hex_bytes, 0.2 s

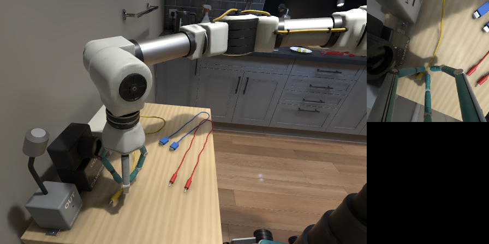R -123 414 308, -11 99 5, 97 12 -22, 16, tips 0 -15 199, 12 7 200, -12 7 200. Camera 445, 4 58 82, 100 -6 0

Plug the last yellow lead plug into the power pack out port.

82580C7F1800800800E66800800800800800800800800800
